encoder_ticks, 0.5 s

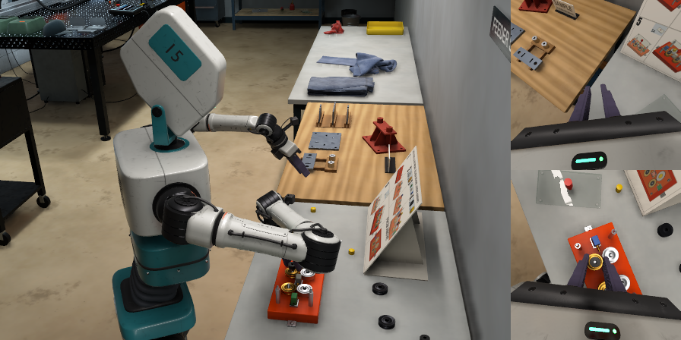R joints 78 31 -98 125 -127 76 68, 393 -36 75, 32 19 -93, 51 -86 1, 34. L joints 69 64 -70 102 -126 70 52, 594 379 160, 56 11 -82, 20 -98 0, 25. Torso joints 404. Base. Camera -121 -1372 1059, 26 87 -43, 95 -31 -3
2939,2399,933,3470,606,2912,2823,34,2830,2776,1256,3209,619,2842,2642,25,404,0,0,2048

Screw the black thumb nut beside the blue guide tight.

2979,2295,960,3263,891,2990,2675,34,2829,2776,1256,3209,619,2841,2642,25,405,0,0,2048
